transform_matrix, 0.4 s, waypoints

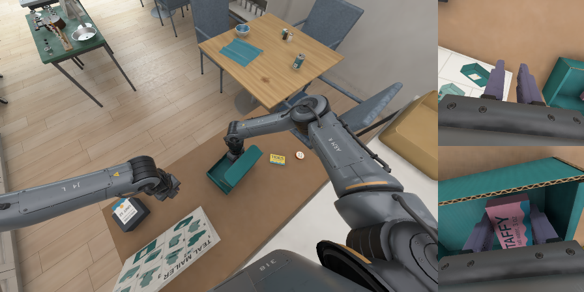R 434 -239 33, -13 -4 -99, 35 -94 -1, 55. L 382 120 191, 0 0 -100, 38 -92 0, 23. Base. Camera 214 -25 868, 38 -18 -91, -42 -91 0
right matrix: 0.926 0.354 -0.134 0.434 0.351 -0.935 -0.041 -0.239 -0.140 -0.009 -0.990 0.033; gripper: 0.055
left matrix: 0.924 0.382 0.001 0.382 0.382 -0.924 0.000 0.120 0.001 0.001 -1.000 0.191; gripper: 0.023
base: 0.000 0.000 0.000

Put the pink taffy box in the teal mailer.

right matrix: 0.929 0.346 -0.132 0.434 0.344 -0.938 -0.039 -0.239 -0.138 -0.009 -0.990 0.020; gripper: 0.070
left matrix: 0.924 0.382 0.001 0.383 0.382 -0.924 -0.001 0.120 0.001 0.001 -1.000 0.191
